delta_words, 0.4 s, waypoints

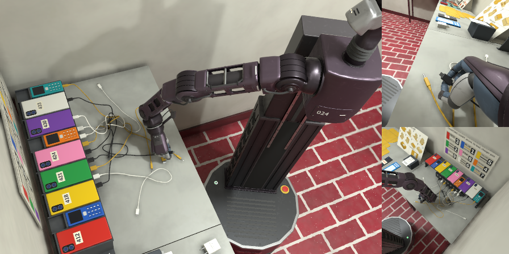R 97 1429 760, 42 91 2, 4 0 -100, 0, tips 15 34 90, 17 41 91, 6 38 52, -8 35 48, -18 35 43. Base. Camera 1450, 11 84 53, 99 -12 0

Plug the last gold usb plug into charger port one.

R right 1 up 8 near 16 cw 6t502512493i502489492m500500500r499501500l500501500 B500500500
